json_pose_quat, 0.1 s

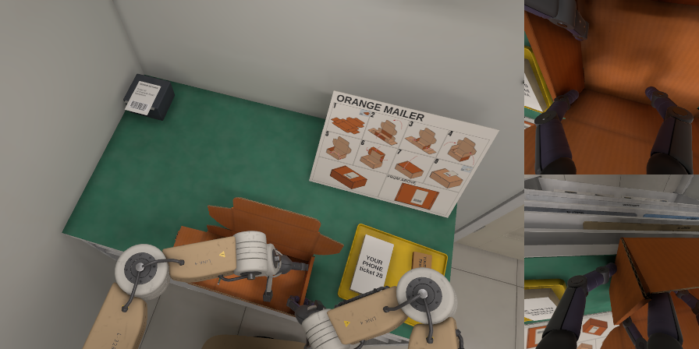R 337 -100 819, 42 11 -90, 11 98 18, 7, tips 0 0 144, 0 23 146. L 420 -29 848, 16 -24 -96, 3 97 -24, 102, tips 0 60 146, 0 -59 146. Base. Camera 214 7 1896, 41 4 -91, 10 -100 0
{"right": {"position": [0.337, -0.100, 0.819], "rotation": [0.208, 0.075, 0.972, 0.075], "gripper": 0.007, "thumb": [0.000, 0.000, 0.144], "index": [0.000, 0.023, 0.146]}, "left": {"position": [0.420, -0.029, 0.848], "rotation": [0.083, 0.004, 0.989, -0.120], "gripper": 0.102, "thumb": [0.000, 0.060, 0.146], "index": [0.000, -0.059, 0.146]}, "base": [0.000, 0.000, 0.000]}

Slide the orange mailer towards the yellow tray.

{"right": {"rotation": [0.208, 0.074, 0.972, 0.074], "gripper": 0.000, "thumb": [0.000, 0.002, 0.144], "index": [0.000, 0.021, 0.146]}, "left": {"position": [0.420, -0.027, 0.854], "rotation": [0.083, 0.004, 0.989, -0.121], "gripper": 0.097, "thumb": [0.000, 0.057, 0.146], "index": [0.000, -0.055, 0.147]}}
